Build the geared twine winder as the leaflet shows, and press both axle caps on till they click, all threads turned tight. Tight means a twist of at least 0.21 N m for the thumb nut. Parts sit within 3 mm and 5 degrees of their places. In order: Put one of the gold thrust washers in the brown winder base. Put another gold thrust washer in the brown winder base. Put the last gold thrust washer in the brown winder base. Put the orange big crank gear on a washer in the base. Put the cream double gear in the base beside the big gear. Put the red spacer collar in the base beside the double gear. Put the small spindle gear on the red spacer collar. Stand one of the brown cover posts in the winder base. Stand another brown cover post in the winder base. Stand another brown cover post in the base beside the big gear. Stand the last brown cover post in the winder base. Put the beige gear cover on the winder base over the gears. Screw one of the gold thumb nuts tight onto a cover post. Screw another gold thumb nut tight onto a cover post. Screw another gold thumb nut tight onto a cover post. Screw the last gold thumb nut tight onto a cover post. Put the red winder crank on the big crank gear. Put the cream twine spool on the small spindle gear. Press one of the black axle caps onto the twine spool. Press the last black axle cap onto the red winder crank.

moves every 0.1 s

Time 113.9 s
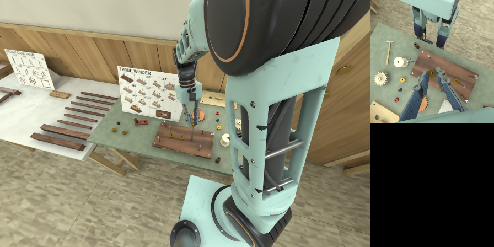C555 R507621336514595471410500455023e516508285

R501508500
R500508501
R500511501
R500515500
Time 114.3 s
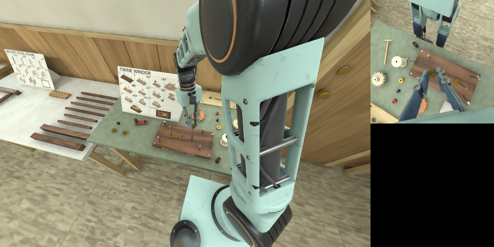C555 R507626337514595471411500455023e515509286

R500525500
R500535500
R500540500
R500541500
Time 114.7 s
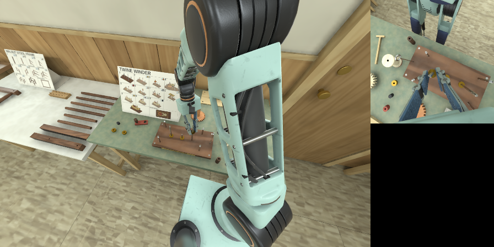C555 R507641336515594471410500455023e511514293

R500541500
R500541500e487519519
R500535500
R500526501
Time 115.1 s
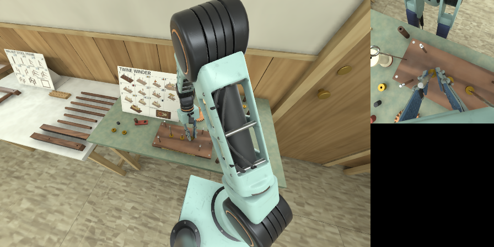C555 R507658337515594471410500455023e506522302

R500518500
R500510500
R500504500
hold
